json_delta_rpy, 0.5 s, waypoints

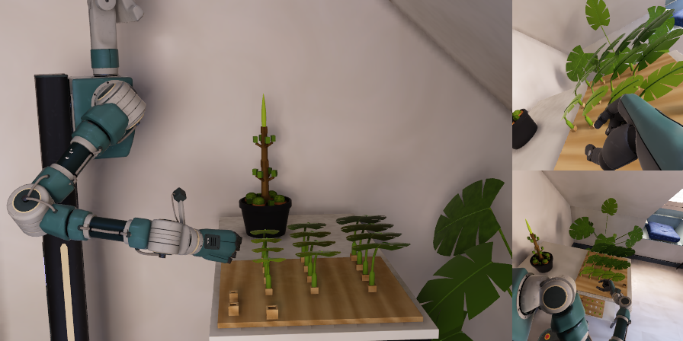R 268 -350 123, 40 81 -42, 89 -45 -1, 15, tips 15 26 124, 15 68 125, 6 43 74, -10 40 66, -21 39 60. Base. Camera -196 -1810 594, 35 92 -19, 93 -35 -2

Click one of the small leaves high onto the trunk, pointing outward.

{"arm": {"position": {"x": 4.0, "y": -79.5, "z": -46.3}, "rotation": {"roll": -1.4, "pitch": 1.3, "yaw": -4.9}, "thumb": {"thumb_x": 0.1, "thumb_y": -0.2, "thumb_z": 0.0}, "index": {"index_x": -0.2, "index_y": 0.3, "index_z": 0.0}, "middle": {"middle_x": 0.2, "middle_y": 0.0, "middle_z": 0.0}, "ring": {"ring_x": 0.0, "ring_y": 0.0, "ring_z": 0.6}, "little": {"little_x": 0.2, "little_y": 0.0, "little_z": 0.7}}, "base": {"forward": 0.0, "left": 0.1, "turn_left": 0.0}}
